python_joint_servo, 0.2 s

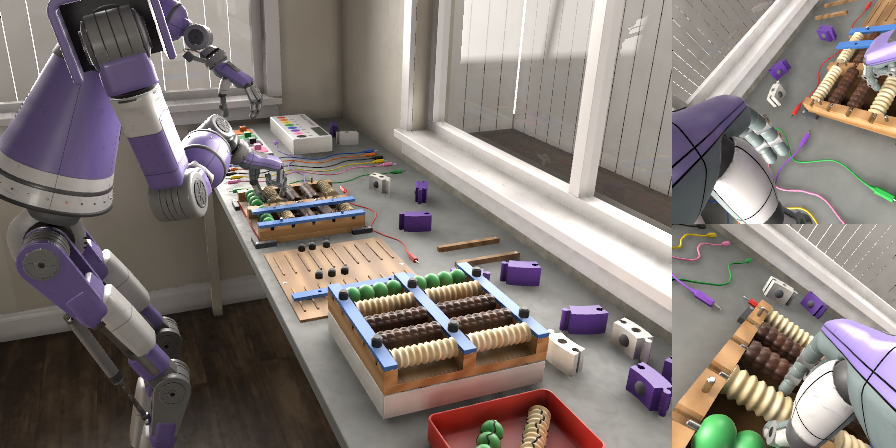R joints 34 -1 -66 99 -33 -85 65, 379 119 40, 18 1 -98, 98 -2 18, 17, tips 14 24 124, 15 68 125, 7 45 62, -11 43 56. L joints 58 107 -63 126 96 -25 -14, 350 358 196, 0 0 -100, -86 51 0, 61, tips 15 -9 124, 21 -85 125, 4 -85 125, -12 -85 122. Torso joints 467. Base. Camera 41 -1385 611, 29 87 -39, 95 -32 -1
right.servo_j([0.589, -0.022, -1.146, 1.729, -0.567, -1.483, 1.136])
right.gripper.move(0.017)
right.move_thumb(0.014, 0.024, 0.124)
right.move_index(0.015, 0.068, 0.125)
right.move_middle(0.007, 0.045, 0.062)
right.move_ring(-0.011, 0.043, 0.056)
left.servo_j([1.011, 1.869, -1.100, 2.201, 1.674, -0.433, -0.248])
left.gripper.move(0.061)
left.move_thumb(0.015, -0.009, 0.124)
left.move_index(0.021, -0.085, 0.125)
left.move_middle(0.004, -0.085, 0.125)
left.move_ring(-0.012, -0.085, 0.122)
torso.move(0.467)
base.move(0.000, 0.000, 0.000)

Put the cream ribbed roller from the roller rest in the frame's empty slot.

right.servo_j([0.603, -0.026, -1.146, 1.774, -0.554, -1.531, 1.109])
right.gripper.move(0.025)
right.move_thumb(0.014, 0.018, 0.124)
right.move_index(0.015, 0.074, 0.125)
right.move_middle(0.007, 0.044, 0.067)
right.move_ring(-0.010, 0.041, 0.061)
left.move_ring(-0.012, -0.084, 0.122)
